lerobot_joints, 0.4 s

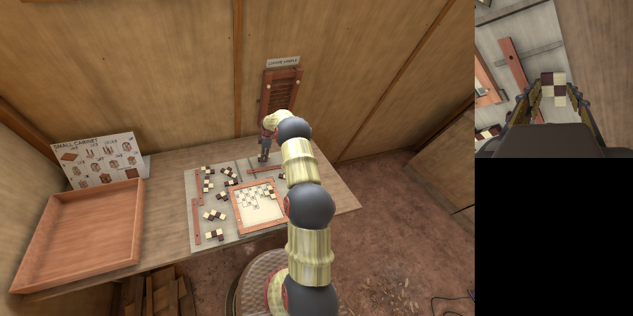R joints 10 51 21 59 0 49 -90, 768 -126 63, 0 0 -100, 99 -17 0, 54. Torso joints 299. Base. Camera 58 176 965, 62 -11 -78, -18 -98 0
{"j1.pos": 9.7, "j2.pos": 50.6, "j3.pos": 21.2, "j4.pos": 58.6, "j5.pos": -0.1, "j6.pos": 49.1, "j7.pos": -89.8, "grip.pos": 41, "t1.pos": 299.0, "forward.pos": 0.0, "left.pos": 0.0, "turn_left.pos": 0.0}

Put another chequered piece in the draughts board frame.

{"j1.pos": 7.9, "j2.pos": 41.2, "j3.pos": 24.8, "j4.pos": 67.7, "j5.pos": -0.1, "j6.pos": 45.8, "j7.pos": -76.3, "grip.pos": 34, "t1.pos": 299.1, "forward.pos": 0.0, "left.pos": 0.0, "turn_left.pos": 0.0}
